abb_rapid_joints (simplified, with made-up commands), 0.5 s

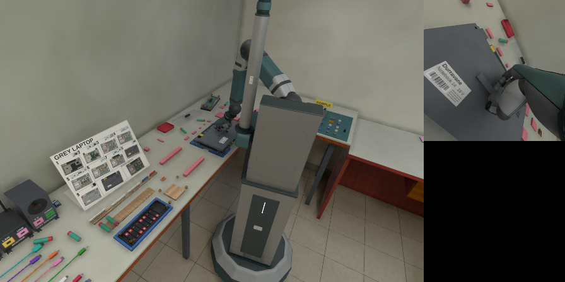R joints -56 53 125 -28 -30, 306 358 858, 23 -20 -95, 17 97 -16, 4, tips 18 34 107, 18 60 107, 6 45 62. Torso joints 771. Base. Camera -998 53 1737, 78 23 -58, 32 -95 5
MoveAbsJ [-55.9,52.6,124.7,-28.1,-30.2], v10, fine, tool0;
g_MoveTo 3.5;
Set_thumb [17.7,34.2,106.8];
Set_index [18.1,60.1,107.2];
Set_middle [6.1,45.3,62.3];
Set_torso [771.1];
Set_base [0.0,0.0,0.0];

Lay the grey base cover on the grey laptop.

MoveAbsJ [-55.9,53.4,123.9,-27.4,-30.1], v20, fine, tool0;
g_MoveTo 0.0;
Set_thumb [19.8,50.6,97.5];
Set_index [22.1,44.4,96.5];
Set_middle [6.1,45.0,62.2];
